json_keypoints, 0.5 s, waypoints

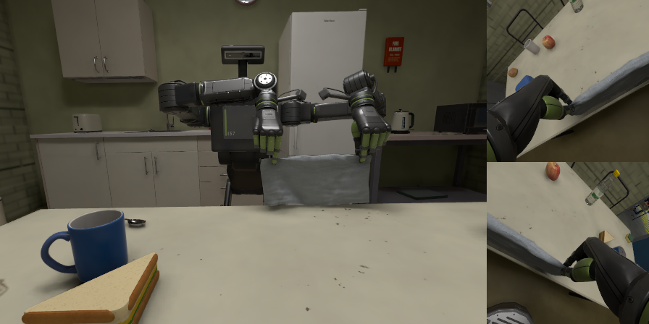R 462 122 886, -10 -1 -100, 99 7 -10, 0, tips 15 39 126, 16 52 126, 6 45 63, -10 43 56, -22 42 51. L 444 359 889, -10 -1 -100, -99 -6 10, 0, tips 15 -41 125, 16 -55 127, 6 -45 63, -10 -43 56, -22 -42 51. Camera 1056 93 989, -98 -9 -18, -9 100 -2
{"right": {"points": [473.8, 123.0, 1005.8, 452.4, 121.4, 887.3, 472.3, 122.7, 885.4], "thumb": [14.7, 39.0, 125.6], "index": [16.4, 52.4, 125.9], "middle": [6.4, 44.8, 63.1], "ring": [-10.4, 43.2, 55.7], "little": [-22.0, 42.0, 50.8]}, "left": {"points": [455.5, 360.7, 1008.5, 433.9, 358.9, 890.0, 453.8, 360.1, 888.1], "thumb": [14.8, -41.2, 125.0], "index": [15.9, -55.3, 126.5], "middle": [6.5, -44.8, 63.2], "ring": [-9.8, -42.6, 55.8], "little": [-22.0, -42.1, 50.9]}}

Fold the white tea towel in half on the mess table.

{"right": {"points": [401.5, 118.3, 1000.8, 378.7, 116.4, 882.5, 399.7, 117.8, 880.3], "thumb": [17.3, 61.1, 117.6], "index": [20.5, 32.1, 117.2], "middle": [6.3, 43.8, 64.3], "ring": [-10.6, 42.9, 55.7], "little": [-21.2, 40.9, 52.1]}, "left": {"points": [378.1, 356.6, 1003.2, 355.3, 354.6, 885.0, 375.2, 355.7, 882.9], "thumb": [16.7, -61.1, 117.3], "index": [20.1, -33.9, 117.8], "middle": [6.5, -44.2, 63.4], "ring": [-10.7, -42.4, 55.9], "little": [-21.4, -41.3, 51.1]}}
